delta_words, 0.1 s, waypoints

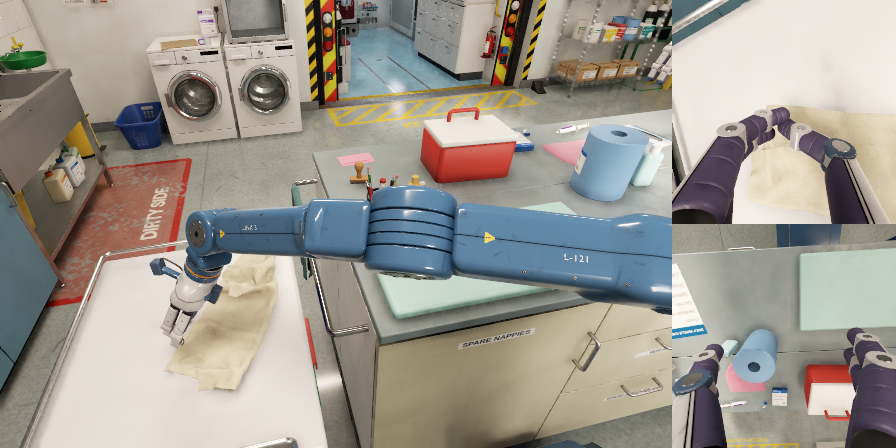R 741 254 855, 0 100 0, -98 0 -21, 126, tips 0 -75 146, 12 74 147, -12 74 147. L -302 570 455, -45 89 -10, 19 21 96, 0, tips 0 2 142, 12 -2 146, -12 -17 146. Camera 676, -2 59 80, 100 3 0

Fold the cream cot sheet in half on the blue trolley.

R up 1 tipaway 0 L down 1 near 1 tipaway 0 open 3t500513502i500490501m500497501
